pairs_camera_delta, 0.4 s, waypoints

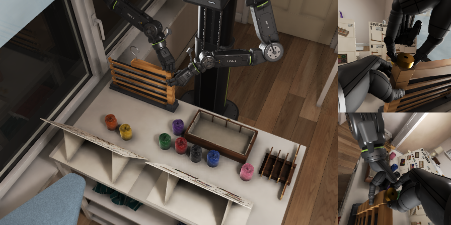R 2 -199 1655, 5 62 79, 54 64 -54, 10, tips 8 24 105, 15 56 105, 5 38 58, -8 35 53, -18 33 48. L 5 -157 1705, -66 13 74, 45 -72 53, 23, tips 13 -19 104, 21 -54 106, 6 -55 105, -9 -36 47, -18 -35 43. Base. Camera 1463, -4 -61 -79

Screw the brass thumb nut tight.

R: position x=+1 y=+0 z=+0 rotation rx=+0.0 ry=+0.0 rz=+0.1 grip=+7 thumb thumb_x=+5 thumb_y=-5 thumb_z=+0 index index_x=-3 index_y=+6 index_z=+0 middle middle_x=+0 middle_y=+0 middle_z=-1 little little_x=+0 little_y=+0 little_z=+0 | L: position x=+0 y=+0 z=+0 rotation rx=+0.0 ry=+0.0 rz=+0.0 grip=-15 thumb thumb_x=+3 thumb_y=-20 thumb_z=-5 index index_x=-1 index_y=+9 index_z=-3 middle middle_x=+0 middle_y=+6 middle_z=-2 ring ring_x=+0 ring_y=+1 ring_z=+0 little little_x=+0 little_y=+0 little_z=+0 | base forward=+0 left=+0 turn_left=+0.0
